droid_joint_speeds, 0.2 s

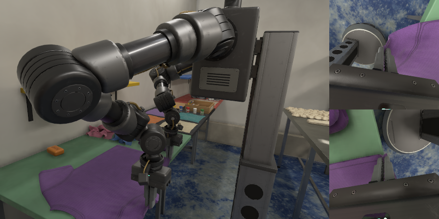R joints 68 -8 -125 108 -66 -30 116, 262 -18 26, 0 0 -100, -100 0 0, 4. L joints 58 60 -123 137 -49 -53 60, 181 343 54, -1 0 -100, 100 0 -1, 4. Torso joints 827. Base. Camera -39 797 467, 38 -90 -23, -92 -40 6

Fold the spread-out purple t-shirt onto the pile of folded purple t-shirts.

[0.08, 0.07, 0.07, 0.04, 0.01, 0.11, -0.07, 1.00, 0.27, -0.04, -0.03, 0.10, -0.31, 0.15, 0.33, 1.00, 0.000, 0.000, 0.000, 0.00]
